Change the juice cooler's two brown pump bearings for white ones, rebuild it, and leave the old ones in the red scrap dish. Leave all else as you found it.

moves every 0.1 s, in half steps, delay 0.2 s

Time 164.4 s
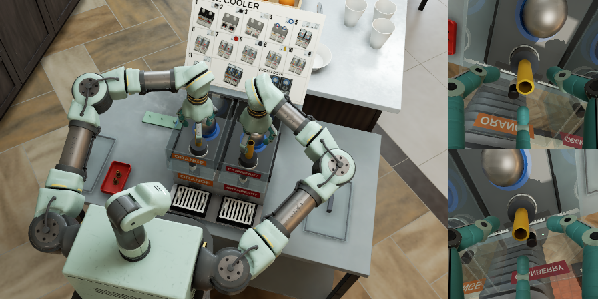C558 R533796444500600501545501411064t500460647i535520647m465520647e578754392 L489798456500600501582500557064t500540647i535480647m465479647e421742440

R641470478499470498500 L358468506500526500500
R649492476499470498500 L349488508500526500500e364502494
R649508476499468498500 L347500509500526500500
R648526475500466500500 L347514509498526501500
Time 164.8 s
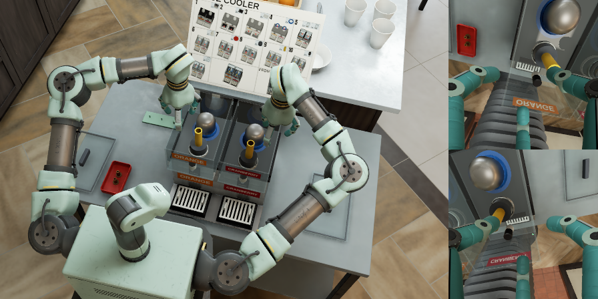C558 R550785442500600501555501416064t500460647i535520647m465520647e583746383 L474786457500600501587499549064t500540647i535480647m465479647e406734438

R642546477502466499500 L351528511498528501500
R632570477502466499500 L355544513498528501500
R618590477500466497500 L362558515500528500500
R601610478499466498500 L368574516500528500500
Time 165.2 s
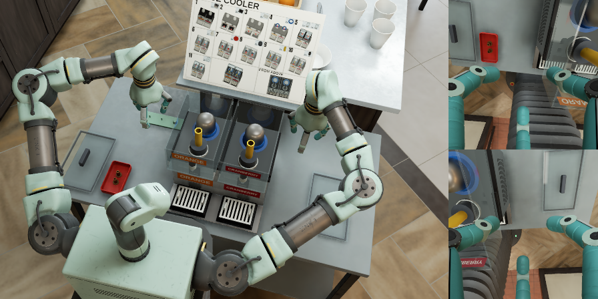C558 R573788439499600500568501427064t500460647i535520647m465520647e590747372 L451787459500600501593499536064t500540647i535480647m465479647e384736436

R583624481499468498500 L377586519500528500500
R570634483499468498500 L387600519498526501500
R560640483502470499500 L397608519498526501500
R555642484502470499500 L403614520500526500500
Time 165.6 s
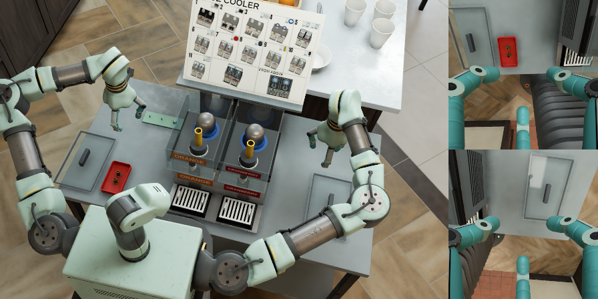C558 R590804436500600500580500440064t500460647i535520647m465520647e595755366 L431797462501600501598499522064t500540647i535480647m465479647e367743431

R554644482502472499500 L405616520500526500500
R552644483502472499500 L407616519502524499500
R552642483502472499500 L407618519500524500500
R551640485500472500500 L408618521501524502500
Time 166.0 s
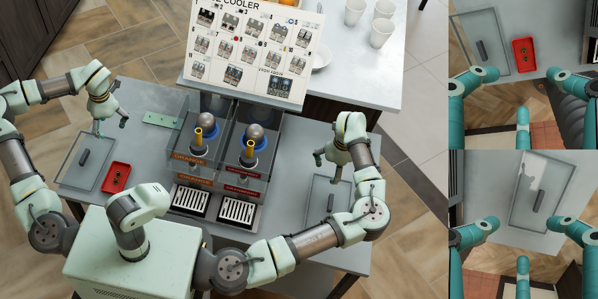C558 R599826434500600500589500454064t500460647i535520647m465520647e598766362 L416814466500600500600500508064t500540647i535480647m465479647e356753428

R551634485500472500500 L408620521501526502500
R542616486500476500500 L408620521500526500500
R533592488502480499500 L407620519502526499500
R521558492 L410616520502524499500
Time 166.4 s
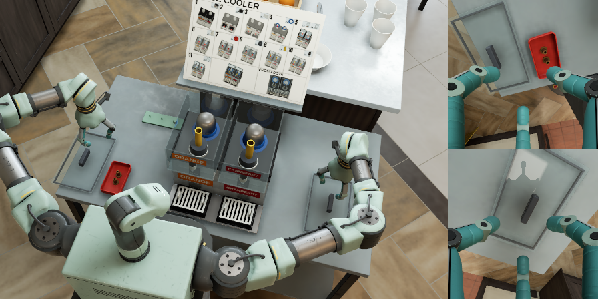C558 R607847431500600500594500467064t500460647i535520647m465520647e598775362 L402833469500600500600500495064t500540647i535480647m465479647e348762424

L413610517503524500500
L425594516501520502500
L441574511501516502500
L462546506
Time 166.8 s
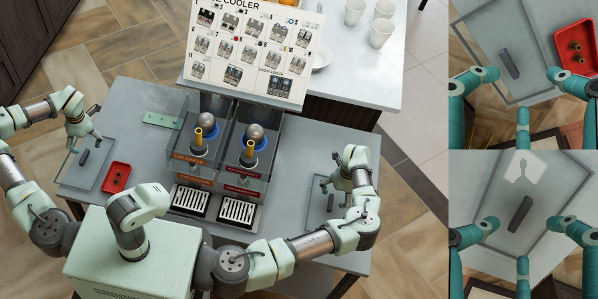C558 R611859430500600500597500475064t500460647i535520647m465520647e597781363 L391849472501600500599499483064t500540647i535479647m465479647e344771421

L480522503
hold
hold
hold
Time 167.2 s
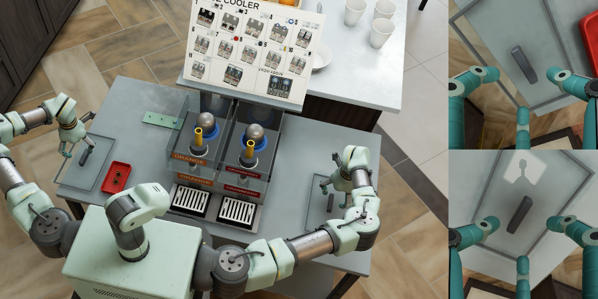C558 R612860430500600500597500475064t500460647i535520647m465520647e597781363 L381861475500600500597500475064t500540647i535479647m465479647e343775421

hold
hold
L500498497
L502498499
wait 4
R498518497t500508500i493496500m508496500 L502520499499502498500t500491500i492505500m508505500
R498542497t500512500i489494500m511494500 L502542499t500487500i489507500m511507500
R498564497t500512500i489494500m511494500 L502562499t500487500i489507500m511507500
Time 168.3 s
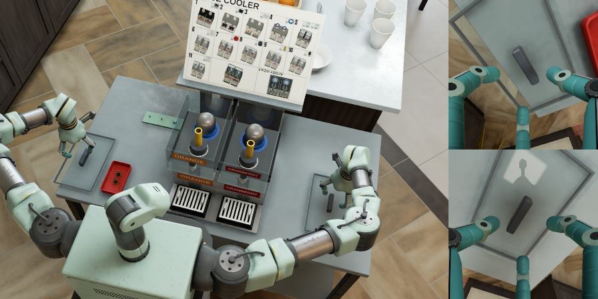C558 R612860430500600500597500475064t500460647i535520647m465520647e597781363 L381861475500600500597500475064t500540647i535479647m465479647e343776421

R498572497t500502499i497498499m503498499 L503566500t500497499i496503499m504503499
R499564498t500505498i493496497m507496497 L500562500t500493498i492505497m508505497
R498552497t500501500i499499500m502499500 L499550498t500498499i498501499m502501499
R498532497t500505500i495497499m506497499 L499532498t500495499i495503499m506503499
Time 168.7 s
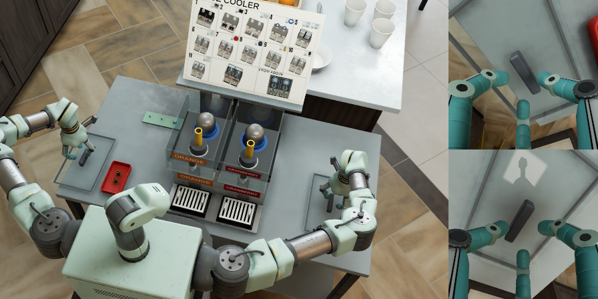C558 R612868430500600500597500475041t500471646i525514647m475514647e596785365 L382869475500600500597499474039t500527647i524486647m476486647e345779422

R498516497t500506499i493496498m508496498 L500516497t500494498i493504497m507504497
Rt500501501i500500501m500500501 Lt500501501i500500501m500500501
R499500498t500501500i500500501m501500500 Li503498502m496498502
Rt500498501i503502502m496502502 Lt500504502
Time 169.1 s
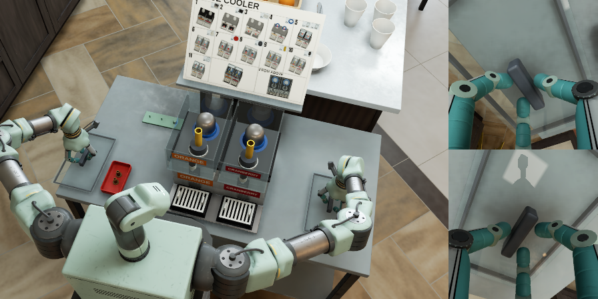C558 R611875430500600500597500475030t500476646i520512645m481511645e595789366 L382875475501600499597499474027t500522645i519489645m482490645e347783423

hold
Rt500503501i498498501m502499501 Lt500496500i497502500m503502500
Rt500510500i492495500m504498500 Lt500492500i494504500m507504500
Rt500508500i496497500m504497500 Lt500493498i492505497m509505497
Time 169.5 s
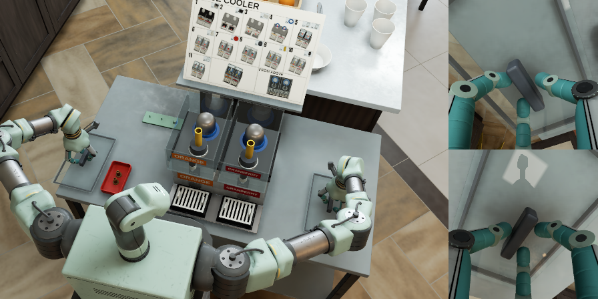C558 R612875430500600500597500475032t500475646i521512646m480512647e595789366 L382876475501600500597499474033t500525647i521488647m478488647e347783423

Rt500499500i495497500m505497500 Lt500498500i498501500m502501500
Rt500502499i498498499m501499499 Lt500501500i496502500
Rt500512494i486491492m512493493
Rt500523489i477486484m522487485 Lt500499500i498502500m500501500
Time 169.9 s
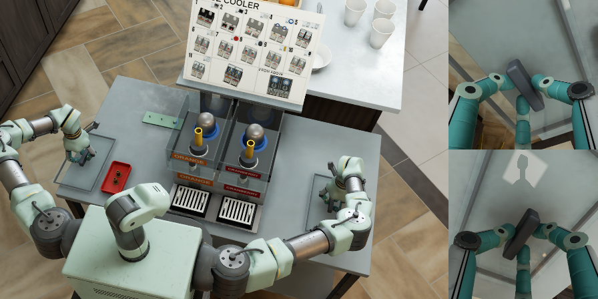C558 R612875430500600500597500475023t500479647i516510647m484510647e595789366 L382876475501600500597499474022t500520647i516490646m484490646e347783423

Rt500528484i472482478m527483480 Lt500488495i488507493m513508493
Ri479482482m520484484 Lt500479490i478514484m524514485
Ri483482485m515483487 Lt500474485i473517478m528517479
R499494498500500500500t500525486i484481486m514483488 L499494498i480516483m520516484
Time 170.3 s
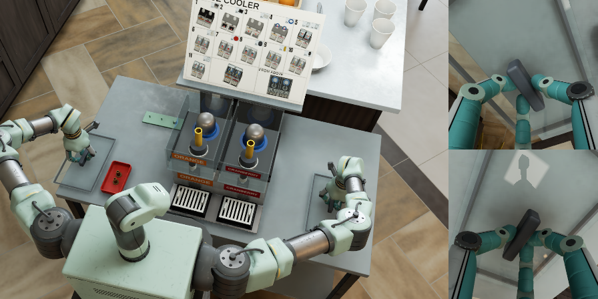C558 R611875430500600500597500475010t500483646i506509643m494509642e595789366 L382876475500600500597499474016t500519646i511492645m488492645e347783423

R499482498i485481486m513482488 L499482498t500474485i483517485m516516486
R499464498 L499464498
R498436497i487481487m511482489 L503434498i484518486m515517486
R496408498t500525486i489481488m510483489 L508408494
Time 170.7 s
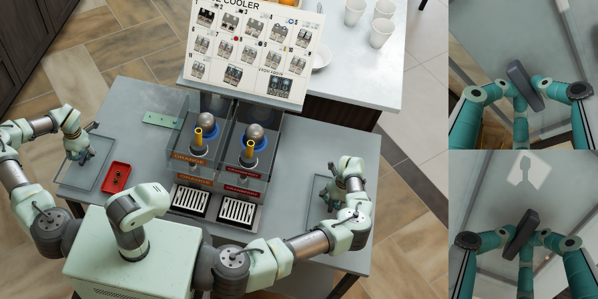C558 R612875430500600500597500475009t500482646i506508643m494508643e595789366 L382875475501600500597499474009t500518646i506492642m494492642e347783423

R489382498t500524486i490481489m509483490 L523380491
R483362500i491481489m508483491 L538366487i485519485m514518486
R475352503i492482490m507483491 L557362483
R469350505i492482490m507484492 L573366478i486519486m514518487
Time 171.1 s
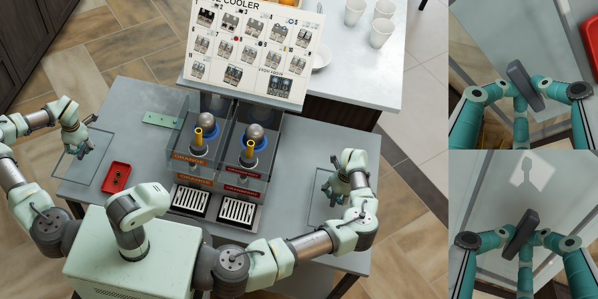C558 R611864430500600500597500476009t500482647i506508643m493508643e597783364 L383864475501600500597499474009t500518646i506492643m494492642e344777421

R462350506 L584370475e524436519
R458350507i493481491m506483492 L590372473e532434523
R456350508 L591372472i487519486m513519487e539432526
R456350508 L591374472
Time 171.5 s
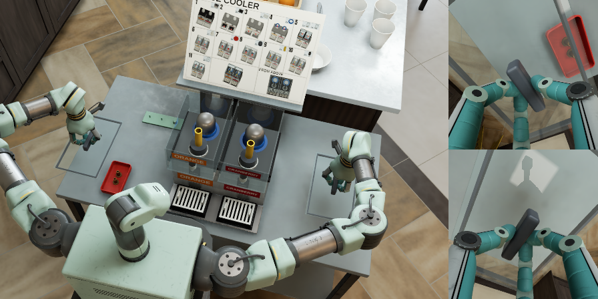C558 R606839431500600500597500476009t500482647i506507643m493507643e598773361 L394842472500600500597500474009t500518646i506493643m494493643e345768422

R454350509t500526485i494481491m504483493 L591374472t500473484i488520487m512519488
R452350509 L593374474
R446354511i495480491m503483493 L591374472500500500500
R435360513 L593376474t500475486i480515483m520515483
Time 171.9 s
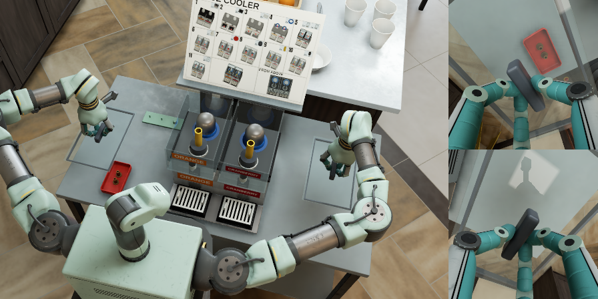C558 R600817433500600500597500476010t500481647i507507643m493507643e598763361 L409823468500600500597500474009t500519646i506493643m494493643e350758425

R419370515i496481492m503482493 L595378474
R403384520 L601384475
R386404525 L609392476
R373424530 L619402479
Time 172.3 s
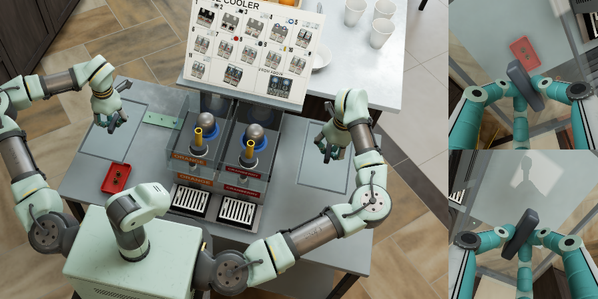C558 R592799435500600500597500476010t500481647i507507643m493507643e595752365 L421807465500600500597500474009t500518646i506492643m494492643e359747429

R362446532 L628416482
R355466533 L636432486i481515484m518515484
R353480534 L644448490
R351490534e444502582 L648464492
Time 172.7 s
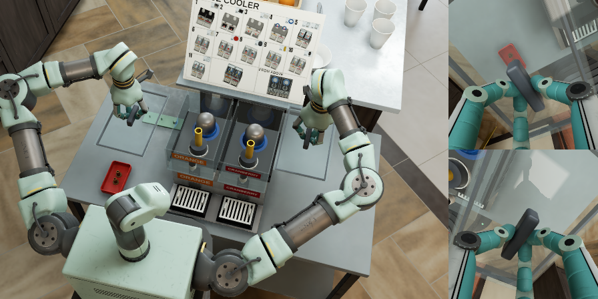C558 R574786440500600500597500476010t500481647i507507643m493507643e589744372 L439792462500600500597500474009t500518646i506492643m494492643e374737433

R353494534t500526484m502483494e441506581 L652478497
R359500532 L652488497
R382506525501502502500 L649496499
R409512518t500528483m503482493 L643500498
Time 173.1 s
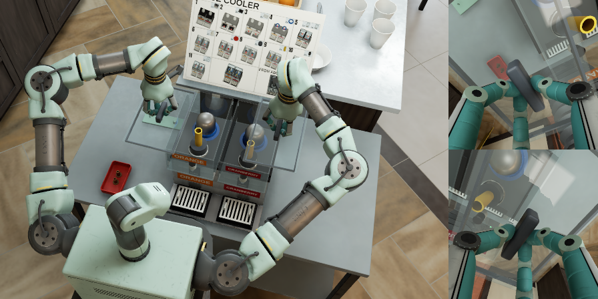C558 R550785446501600500597499475010t500481647i507507643m492507643e581743383 L464785461500600500597500474009t500518646i506492643m494492643e395733436

R442510509i495480491m504482492 L619508499
Rt500529482m504481492 L592514496
L555512497
hold
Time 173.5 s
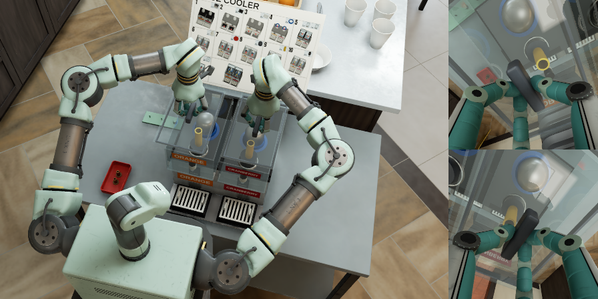C558 R536787450500600500597500475010t500481646i507507643m492507643e574744392 L486786461500600499597500474009t500518646i506492643m494492643e417733436

L506500498
hold
hold
hold
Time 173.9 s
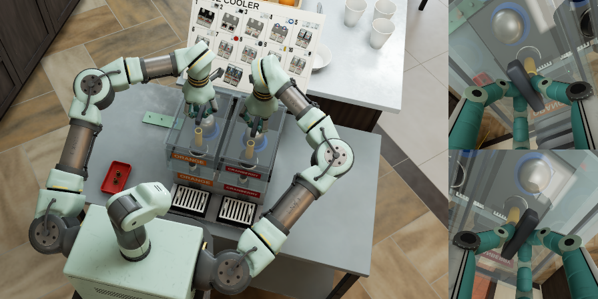C558 R535787450500600500597500475010t500481646i507507643m492507643e574744393 L491788461500600500597500474009t500518646i506492643m494492643e424734436

hold
hold
R498496497
L495496496
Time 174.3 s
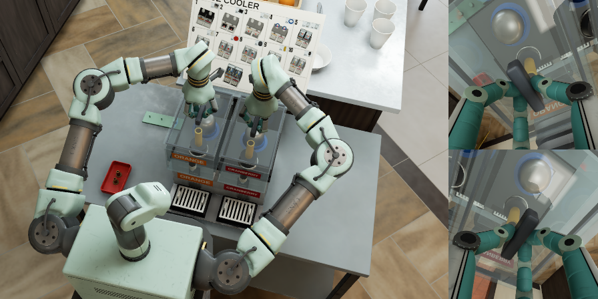C558 R536787450500600500597500475010t500481646i507507643m492507643e574744393 L491788461500600500597500474009t500518646i506492643m494492643e425734436

hold
L495496496
hold
hold
R496504498500498503500 L496504501500500497500
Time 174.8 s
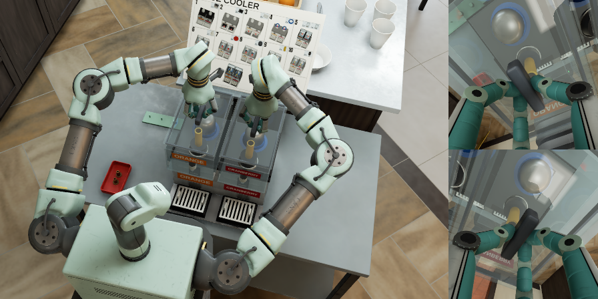C558 R536787450500600500597500475010t500481646i507507643m492507643e574744393 L491788461500600500597500474009t500518646i506492643m494492643e424734436

R493514500500496503500 L497512502499500496500
R493522500498496504500 L497522502
R494524499 L497524502
R496520498 L497522500
R498516497 L498516497
